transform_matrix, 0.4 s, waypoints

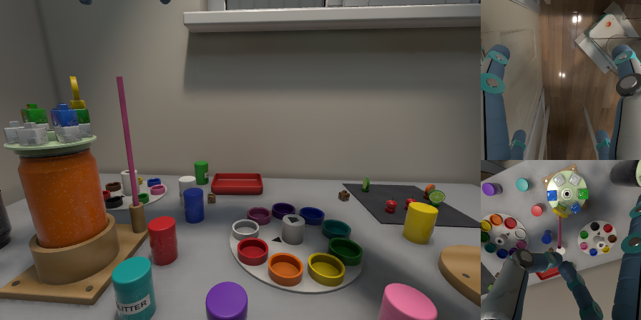R 501 -126 352, 0 0 -100, 92 -39 0, 0, tips 0 -7 120, 92 0 112, 0 6 119, -93 0 111. L 389 267 340, 0 0 -100, 0 -100 0, 126, tips 0 73 123, 73 0 123, 0 -73 123, -73 0 123. Base. Head -42 16. Camera 147 -62 234, 71 -64 -28, -67 -74 0
right matrix: 0.387 0.922 0.003 0.501 0.922 -0.387 -0.001 -0.126 0.000 0.003 -1.000 0.352; gripper: 0.000; thumb: 0.000 -0.007 0.120; index: 0.092 0.000 0.112; middle: 0.000 0.006 0.119; ring: -0.093 0.000 0.111
left matrix: 1.000 0.000 -0.003 0.389 0.000 -1.000 -0.001 0.267 -0.003 0.001 -1.000 0.340; gripper: 0.126; thumb: 0.000 0.073 0.123; index: 0.073 0.000 0.123; middle: 0.000 -0.073 0.123; ring: -0.073 0.000 0.123
base: 0.000 0.000 0.000
head: -0.732 0.279

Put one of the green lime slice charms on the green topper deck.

right matrix: 0.224 0.974 0.001 0.456 0.974 -0.224 -0.005 -0.251 -0.005 0.003 -1.000 0.285; gripper: 0.014; thumb: 0.000 -0.014 0.123; index: 0.093 0.000 0.111; middle: 0.000 0.014 0.123; ring: -0.096 0.000 0.108
left matrix: 1.000 0.000 -0.002 0.389 0.000 -1.000 0.000 0.266 -0.002 0.000 -1.000 0.340
base: 0.000 0.000 -0.001
